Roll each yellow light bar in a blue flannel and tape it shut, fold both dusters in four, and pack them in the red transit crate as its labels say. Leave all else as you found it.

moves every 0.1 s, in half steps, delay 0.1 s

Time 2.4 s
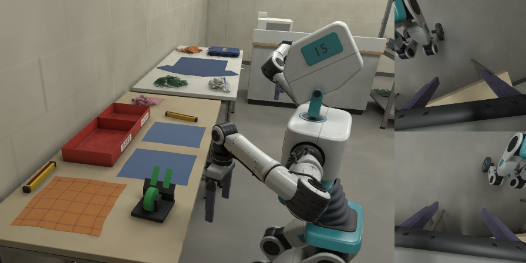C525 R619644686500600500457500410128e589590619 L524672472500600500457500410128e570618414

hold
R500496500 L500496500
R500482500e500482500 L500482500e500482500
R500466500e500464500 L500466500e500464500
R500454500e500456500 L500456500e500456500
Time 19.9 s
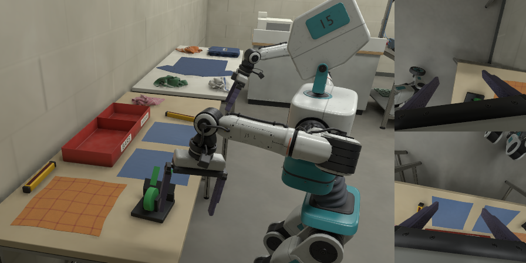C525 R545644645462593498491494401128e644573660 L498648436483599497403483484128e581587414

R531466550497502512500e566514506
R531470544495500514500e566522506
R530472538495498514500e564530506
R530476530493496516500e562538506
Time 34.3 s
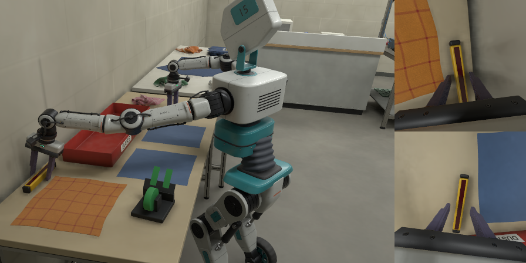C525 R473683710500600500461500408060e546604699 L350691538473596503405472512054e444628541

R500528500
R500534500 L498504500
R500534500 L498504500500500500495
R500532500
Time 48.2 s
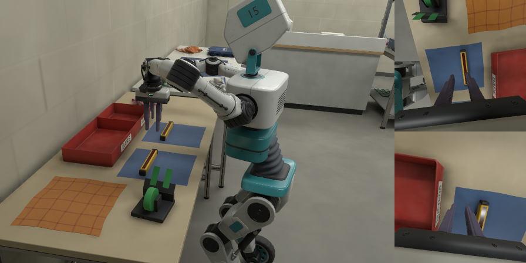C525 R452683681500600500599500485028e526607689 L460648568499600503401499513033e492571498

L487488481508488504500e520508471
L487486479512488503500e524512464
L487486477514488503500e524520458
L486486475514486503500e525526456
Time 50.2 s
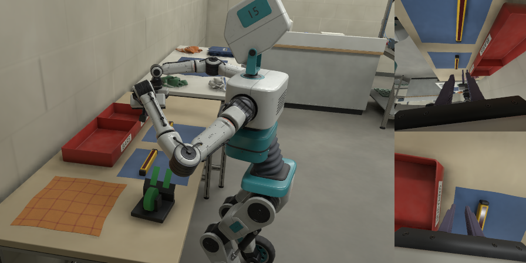C525 R452683681500600500599500485028e526607689 L460635587505561579400507501033e493633481

L530506560500520494500e453506547
L529514552494518494500e457496545
L527518544488518497500e458482541
L524522537484516499500e460472540
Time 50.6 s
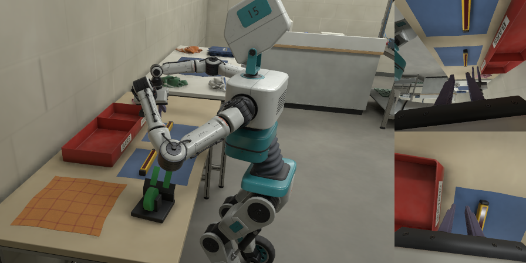C525 R452683681500600500599500485028e526607689 L467638599519565574402511516033e482632492

L522524533482516499500e464470538
L520526527480514501500e466466540
L517526519478512503500e470460538
L513526513476510505500e474452534
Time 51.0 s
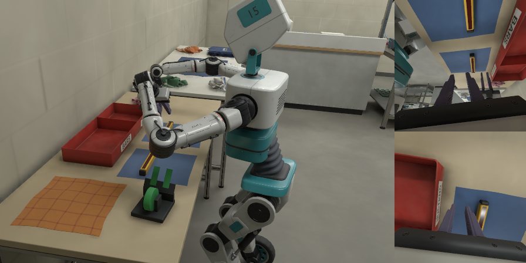C525 R452683681500600500599500485028e526607689 L471643605526574562404514524033e476627498

L506524508474510506500e476448534
L502524502474508508500e480448533
Re500496500 L496522496475504510500e486446529
L491520491475502512500e490446529
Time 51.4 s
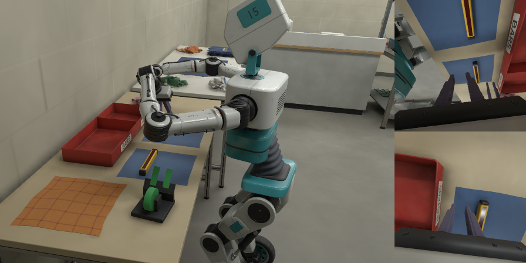C525 R452682681500600500599500485028e526607689 L472649606525587543405514527033e471613508

L485518485475502512500e494444526
L481514481475500512500e497446522
L479510477477498511500e501446520
L476508475479498511500e503452518
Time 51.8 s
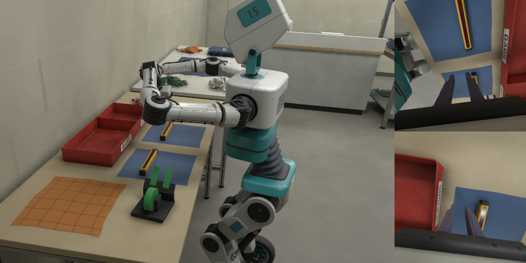C525 R452683681500600500599500485028e526607689 L468652602517595525404510525033e470601513

L474504474479496511500e505456514
L474502474481494511500e507458514
L474498474483494511500e509460509
L476496473485496511500e509464509
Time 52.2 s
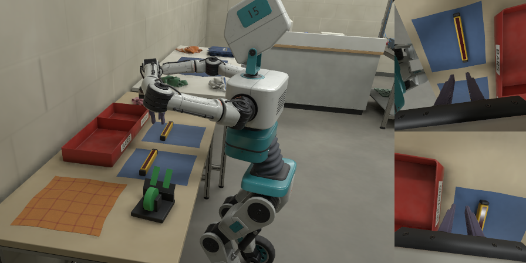C525 R452683681500600500599500485028e526607689 L462653596508599511402506520033e471592515

L478496475487496509500e508470507
L481496479488496507500e508474506
L483494483490496507500e508476506
L487494487494496506500e506484504
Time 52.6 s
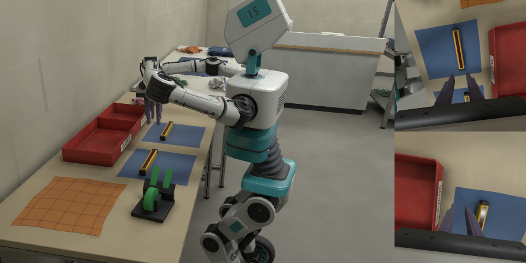C525 R452683681500600500599500485028e526607689 L457652591502600502401502517033e473586517

L491498491496498504500e504490502
L496500494496498502500
hold
L500498500500500500500
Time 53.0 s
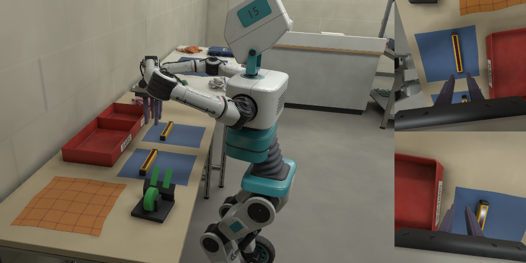C525 R452683681500600500599500485028e526607689 L456651590500600500401500515033e474584517

hold
L500500500
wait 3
L502502502
hold
hold
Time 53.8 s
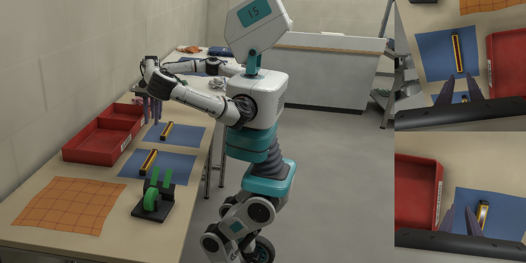C525 R452683681500600500599500485028e526607689 L456651590500600500401500516033e474584517

hold
L492518535
R500502500 L486538569
R498504500 L483546583
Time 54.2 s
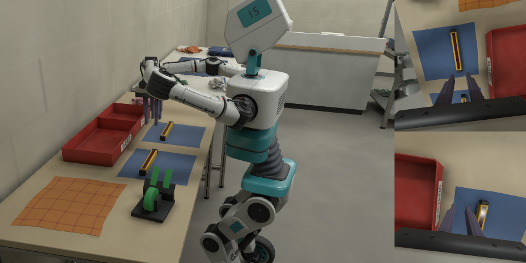C525 R452683681500600500599500485028e526607689 L455656598500600500401500516033e471585525

L483544583e485512583
R500500498 L485544581
R500502500 L485544581502500502497
L483544581
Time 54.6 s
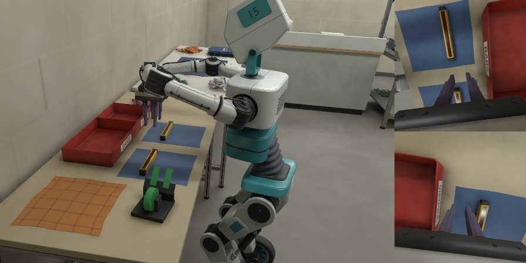C525 R452683681500600500599500485028e526608689 L452665616500600500401500516033e468590543

R500502500 L483544581
R500502500 L483544581
L483542581e513534589
R498504498 L485544579e521534587
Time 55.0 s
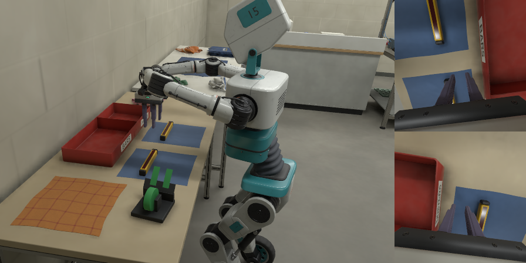C525 R452684680500600500599500485028e526608689 L448675634500600500401501516030e470598563

R500508498 L486544571
R500518500 L487548549
R500526502 L492550529
R500534500 L495550512
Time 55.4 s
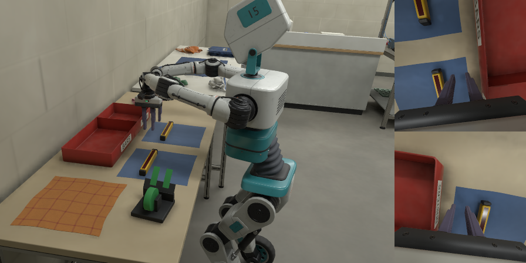C525 R451687680500600500599500485028e526610688 L446686645500600500401500516030e474607577

R500536500 L496548504
R500528498 L498534500500500500500
R500516498 L500518500
R500510500 L500510500
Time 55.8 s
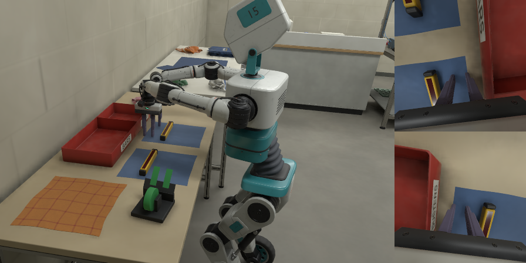C525 R451693680500600500599500485028e525613688 L446693646500600500401500515030e475612578

R500510500 L500510500
hold
R500506500
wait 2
R502506500500500500497 L502506500500500500495
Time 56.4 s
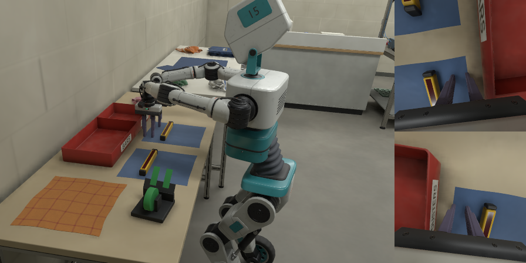C525 R451694680500600500599500485028e525614688 L446694646500600500401500515030e475612578

R504506500500500500504
L504506498500500500495
R504506500 L506506498
R504504500500500500495
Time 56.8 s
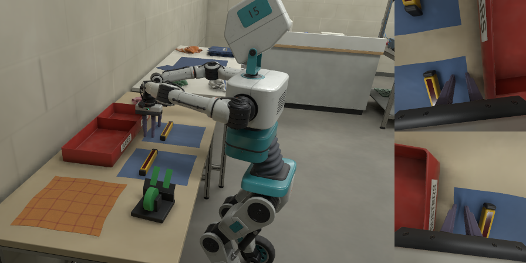C525 R452694680500600500599500485022e526614689 L446694646500600500401500515025e474612577

R506504500 L504506500500500500495
R506504500500500500495 L506506500
R506504500e502490504 L506506500500500500495
R504504502500500500497e500490502 L506504498
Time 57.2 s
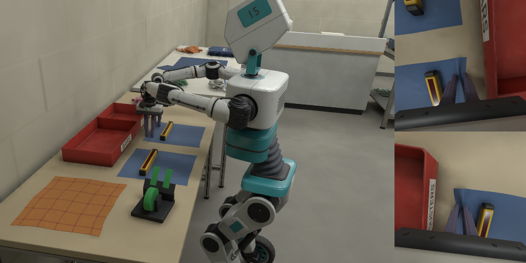C525 R453694680499600500599501485012e526612690 L447694646499600500401499515015e474611577

R504504500e502496504 L506504498500500498495
R506504500500502498497e504502504
L504504500498500500497e504492502
R504504502500500500497 L506504500
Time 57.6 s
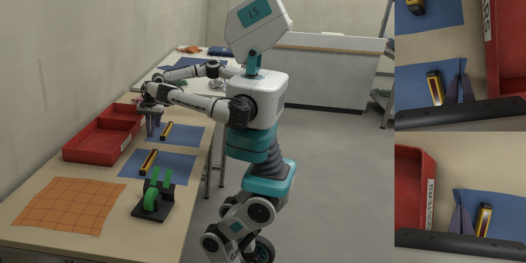C525 R454694680500600500599500484002e527612691 L448694645500600500401500515004e474611577

R506504500 L506504500500500500497
hold
R502504500500500498504
hold
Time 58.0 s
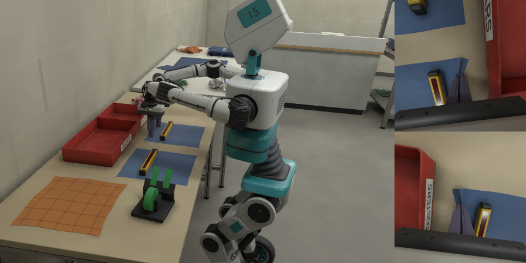C525 R454694680500600500599500484002e527612691 L449694645499600500401499515002e474610576

hold
L500504498500500498504
hold
hold
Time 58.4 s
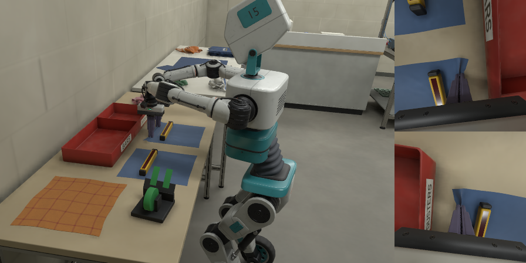C525 R454694680500600500599500484002e527612691 L449694645500600500401500516002e474610576

hold
hold
hold
hold
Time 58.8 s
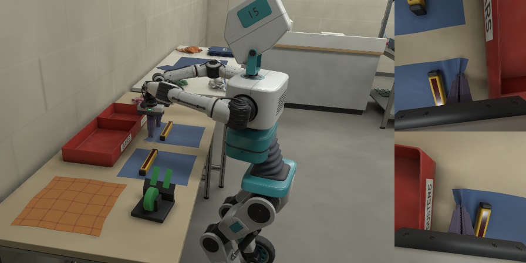C525 R454694680500600500599500484002e527612691 L449694645500600500401500516002e474610576

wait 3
R506484502503500510500 L506484500501500512500
R510466501503500522500 L512466497501500522500
R516458499504500528500 L516460497504500526500
R518468497504500528500 L518468495504500528500
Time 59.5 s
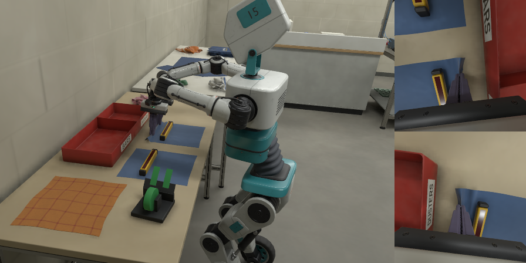C525 R457688680486599503598514484002e536606701 L451688645486599502402486515002e473602572

R518478497504500526500 L518476495504500528500
R522480497504500526500 L522480497504500526500
R524484497504500528500e552478537 L522484497504500526500
R524488497504500528500e550482533 L524486495504500528500
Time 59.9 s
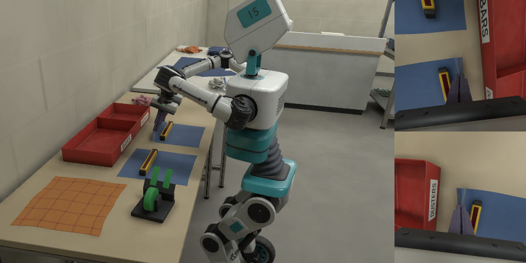C525 R461684679465594506592535485002e548600710 L455684644466594505407465515002e475592571

R524490497504500528500 L524490497504500528500
R524494497506500528500 L524494497504500528500
R522496497506500528500 L522496497504500528500
R518498497504500528500 L518498497504500530500e534480538
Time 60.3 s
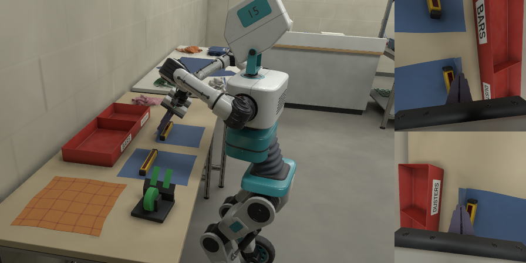C525 R466682678446584509582555487002e558601717 L461682644446584509417445514002e480585576

R516502499504500528500 L518502497504498528500e535488540
R516504499506500528500 L518502497504498528500e522510537
R514504499506500528500 L514506497504500528500e510528533
R512506499504500526500 L514508497504500526500e506538532
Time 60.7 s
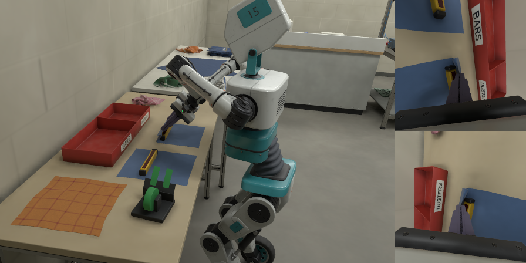C525 R470682677431572511571570489002e564606720 L464682643431572511429430512002e485585583

R512508499504500526500 L512508497504500526500e506544530
R510508499505500524500 L512508497503500524500e506544528
R506504500503500516500 L508506500503500514500e505528518
hold
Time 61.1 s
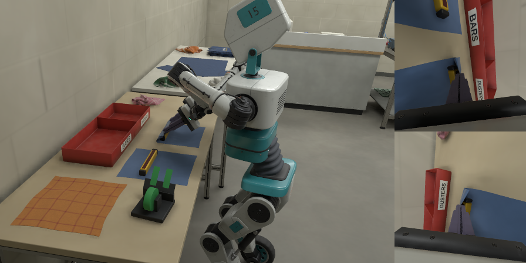C525 R472684677419557513557582491002e570616723 L467684643419557513443418509002e487595590

hold
hold
hold
R504500498 L504500498e496508498
R508500498 L508500498e492514496
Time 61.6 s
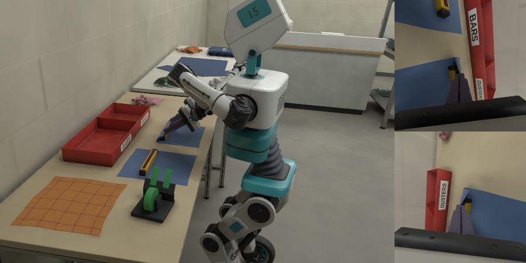C525 R472684677419557513556582491002e570617723 L467684643419558513443418509002e486596589

R510502499 L508502498e492514496
R508502500500500500510 L508502500500500500510e494516498
R506500500500500500507 L506500500500500502507e492516496
R504498500500500500513 L504498500500500500513e492512494
